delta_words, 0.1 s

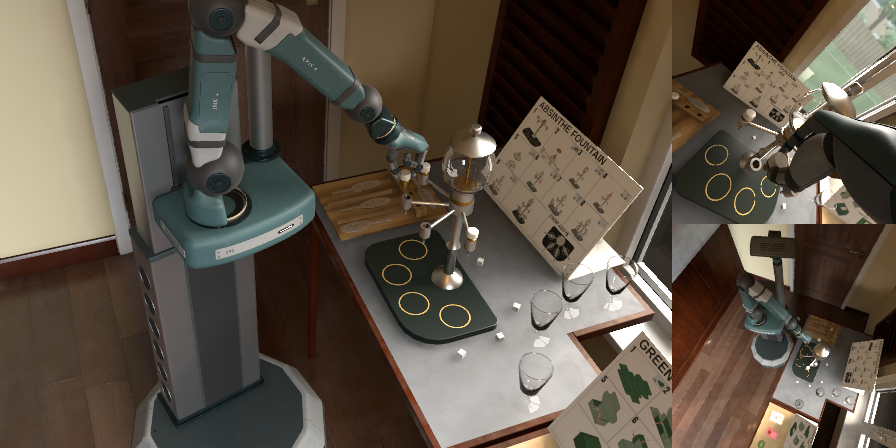R 190 1064 1336, 0 100 1, 97 0 24, 10, tips 15 30 124, 15 64 125, 7 44 63. Base. Camera 1415, 2 67 74, 100 -4 0

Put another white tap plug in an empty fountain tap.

R right 18 down 2 near 43 cw 6 close 10t501512497i502488497m500500500 B500500500
